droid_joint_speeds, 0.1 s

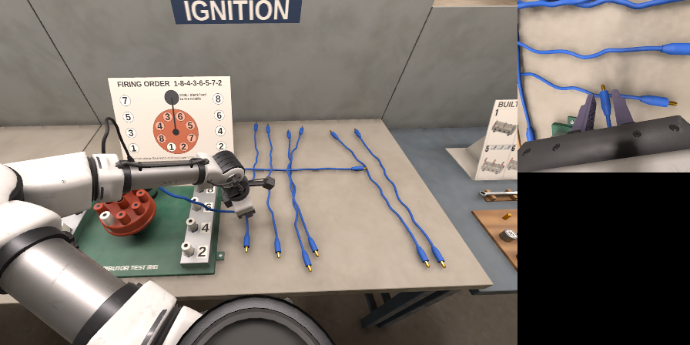R joints -68 108 110 128 -88 -49 -165, 649 20 46, 19 -17 -97, -95 -29 -13, 28. Torso joints 662. Base. Head -2 47. Camera 250 -2 633, 68 -2 -73, -3 -100 0

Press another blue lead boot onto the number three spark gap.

[0.01, -0.07, 0.09, -0.01, 0.16, 0.02, -0.06, 0.75, 0.001, 0.000, 0.000, 0.00, 0.00, 0.00]
